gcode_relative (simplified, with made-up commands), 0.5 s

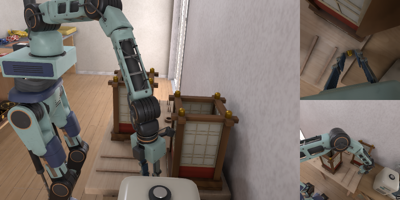R 490 -381 27, 10 10 -99, 72 -69 0, 38. Base. Camera 473 -1001 601, 0 91 -41, 100 2 4

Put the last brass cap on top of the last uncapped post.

G91 G1 X0.0 Y-0.2 Z-2.1 A0.0 B0.0 C0.0 S8.0
